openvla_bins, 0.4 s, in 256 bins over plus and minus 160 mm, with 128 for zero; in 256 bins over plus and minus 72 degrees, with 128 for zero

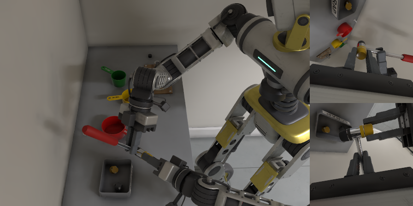R -69 131 931, -21 95 24, 69 32 -65, 11. L -17 165 954, -70 -31 65, -54 -37 -76, 24. Base. Camera 991, 0 -68 -73

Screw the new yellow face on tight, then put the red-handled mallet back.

128 128 128 128 128 128 0 128 128 128 99 115 155 0 128 128 128
